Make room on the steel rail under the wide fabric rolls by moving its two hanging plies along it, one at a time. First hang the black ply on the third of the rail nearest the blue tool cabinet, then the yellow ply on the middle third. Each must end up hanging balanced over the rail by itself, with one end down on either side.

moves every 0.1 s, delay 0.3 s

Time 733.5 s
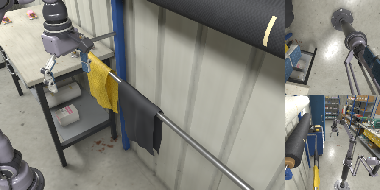C539 R454602388503600496442498419106

hold
R503502502
R507505504501501499496
R515511508502502497500
R522516513504504496495
R529521517505505495500
R535525519505505493496
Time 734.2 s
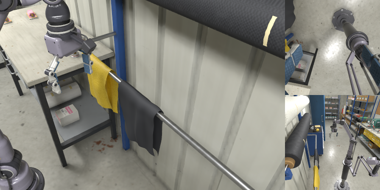C539 R457605390505600497440501420102

R538527521506505493500
R538527522506506493496
R538527522506506493500
R539528522506506493496
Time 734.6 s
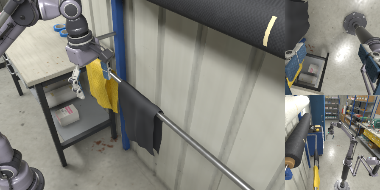C539 R471616398514599504435512425092

R539528522506506493500
R538528522506506493496
R538527522506505492500
R539527521506505492497
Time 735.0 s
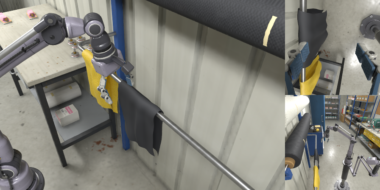C539 R488628407524596511430525433084

R536525520506505493500
R531522517505505495500
R523517513504504496500
R515511509503502497500
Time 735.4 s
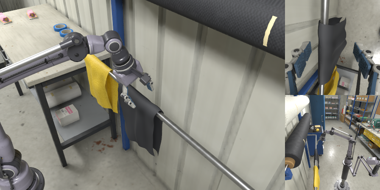C539 R505640416536592517429538441076

R509506505501501498500
hold
hold
R499500500
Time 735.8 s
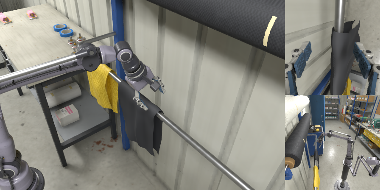C539 R512646420541590518428544446076

R498504503
R497509506500500500497
R494515510
R492520513
R493524514
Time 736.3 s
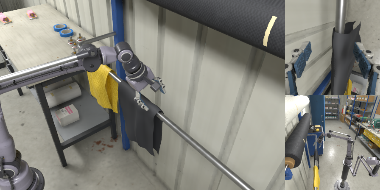C539 R512647421541589518428544446076

R496526514499501500495
R500524512
R503521509
R504517505
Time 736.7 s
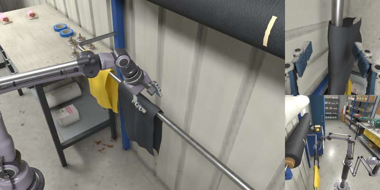C539 R509658427541589518428544446068

R504512503
R503506501
R501502500500499500497
R500500500
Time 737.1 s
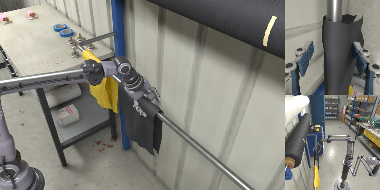C539 R510665430541589517428544446068

R500500500500500500460
R500500500500500500460
R500500500500500500460
R500499500500500500469
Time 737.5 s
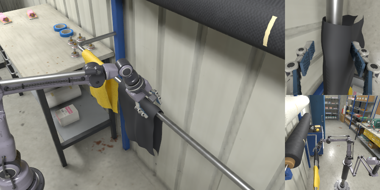C539 R511666430541589518428544445062

R500499501500500500500
R499496500
R498493499
R497491499
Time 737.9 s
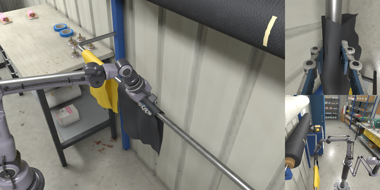C539 R511666430541590518428543446026

R497490499
R497491499
R496489499
R496489499
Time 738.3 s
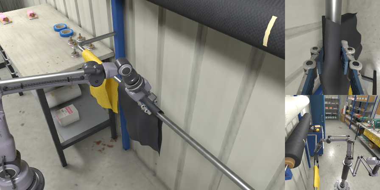C539 R510664429540590517428543446026

R497490499
R497492498
R498495498
R497493498
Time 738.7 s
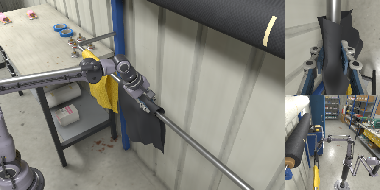C539 R508660429541590517428543445022

R496492499
R500491501
R503490503
R504496503
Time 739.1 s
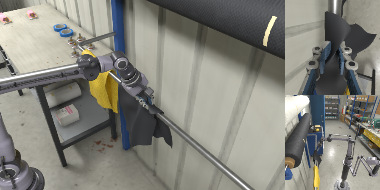C539 R507657428541590518428543445016

R502500502
hold
hold
hold
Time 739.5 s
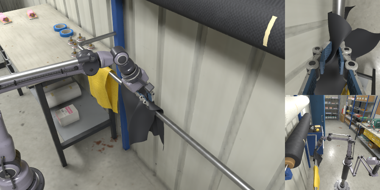C539 R508655429541590517428543445015

hold
hold
hold
hold
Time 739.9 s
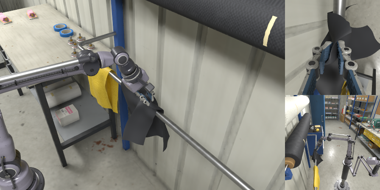C539 R508655429541590518428543446015

hold
hold
hold
hold
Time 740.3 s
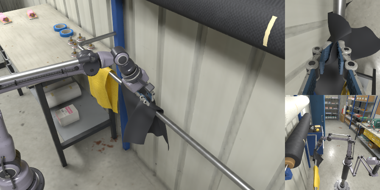C539 R508655429541590518428543446015

hold
hold
R504500495
R508500490500501499500
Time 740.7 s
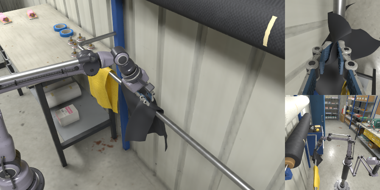C539 R508655429541590518428543446015

R513500483499501498500
R519500477498502497500
R525500469498502497500
R529501463497502497500
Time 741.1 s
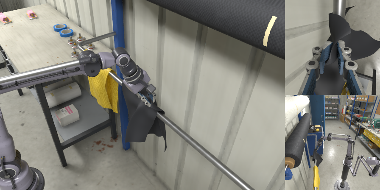C539 R510655426542589517428544446015

R532501460497503496500
R533500458497503495500
R533500458496503495500
R533500458496503496500
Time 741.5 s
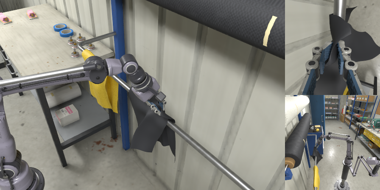C539 R521655412546588513429545446015

R533500459497503496500
R532501459497503495500
R532501458497503495500
R533500458497503496500
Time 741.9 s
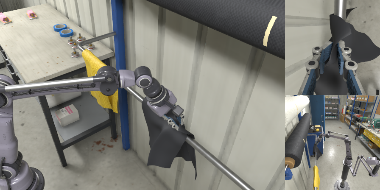C539 R535655393552585506429547447015

R533500458497503496500
R533500458496503495500
R532500459497503495500
R532500459497503495500
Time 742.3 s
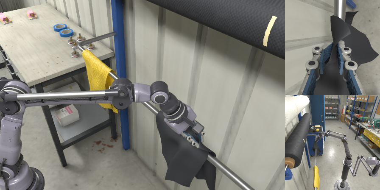C539 R549655375557582501430549448015

R530501462497503496500
R528502465497503496500
R524503471
R519504477
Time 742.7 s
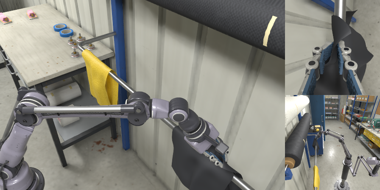C539 R563655357562578494431551448015

R514505484
R510505490499500499540
R505504495499500500540
R502503498500500500540
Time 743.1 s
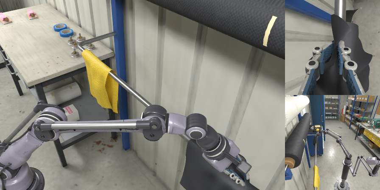C539 R573657345564577492431551449014

R501502499500500500530
hold
hold
hold
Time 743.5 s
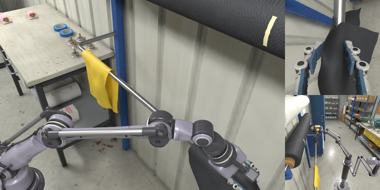C539 R575658343564576491432551448061

hold
hold
hold
hold
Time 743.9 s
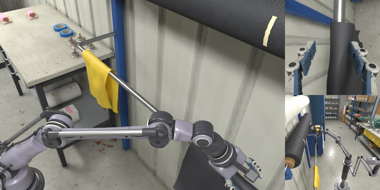C539 R575658343564576491432551448062

hold
hold
hold
hold
